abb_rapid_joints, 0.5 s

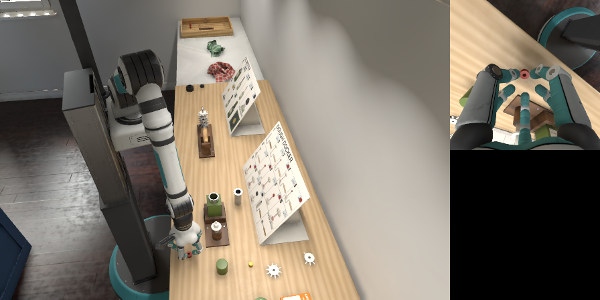R joints 81 49 116 0 16 -139, 129 -431 51, 0 0 -100, 54 84 0, 40, tips 0 -28 146, 27 -9 147, 16 23 146, -16 23 146, -26 -8 146. Torso joints 872. Base. Camera 72 -1038 1059, 24 70 -67, 94 -34 -2
MoveAbsJ [80.9,48.9,115.7,0.4,15.5,-139.0], vmax, fine, tool0;
g_MoveTo 39.7;
Set_thumb [0.0,-27.6,146.4];
Set_index [26.5,-8.7,146.7];
Set_middle [16.4,22.9,146.3];
Set_ring [-16.1,22.6,146.3];
Set_little [-26.4,-8.5,146.4];
Set_torso [872.3];
Set_base [0.0,0.0,0.0];

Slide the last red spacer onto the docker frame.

MoveAbsJ [81.0,54.3,113.0,0.5,12.8,-139.2], vmax, fine, tool0;
g_MoveTo 26.1;
Set_thumb [0.0,-23.1,144.9];
Set_index [19.7,-6.0,144.4];
Set_middle [12.8,17.7,144.0];
Set_ring [-12.4,17.7,144.0];
Set_little [-19.6,-6.6,144.1];
Set_base [0.0,0.1,0.0];
